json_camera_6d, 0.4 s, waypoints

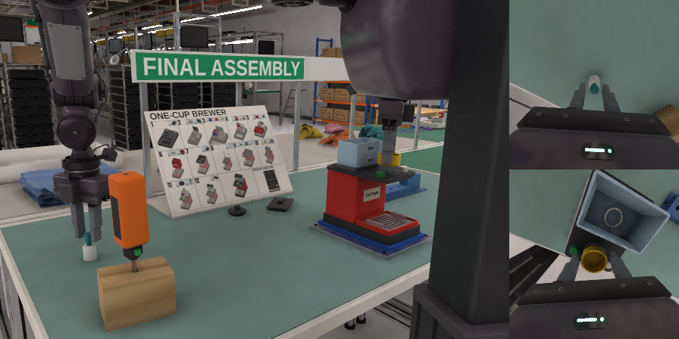R 294 -30 910, -1 97 23, 38 -21 90, 58. L -334 127 830, -1 97 23, 92 10 -37, 31. Base. Camera 374, 1 -97 -23
{"right": {"position": [0.294, -0.030, 0.910], "rotation": [-0.924, -0.094, 0.371, 0.383, -0.207, 0.900], "gripper": 0.058}, "left": {"position": [-0.334, 0.127, 0.830], "rotation": [0.382, -0.213, 0.899, 0.924, 0.096, -0.370], "gripper": 0.031}, "base": [0.000, 0.000, 0.000]}

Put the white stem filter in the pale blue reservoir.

{"right": {"position": [0.294, -0.030, 0.909], "rotation": [-0.924, -0.096, 0.371, 0.383, -0.208, 0.900], "gripper": 0.058}, "left": {"position": [-0.333, 0.127, 0.830], "rotation": [0.382, -0.214, 0.899, 0.924, 0.098, -0.370], "gripper": 0.008}, "base": [0.000, 0.000, 0.000]}
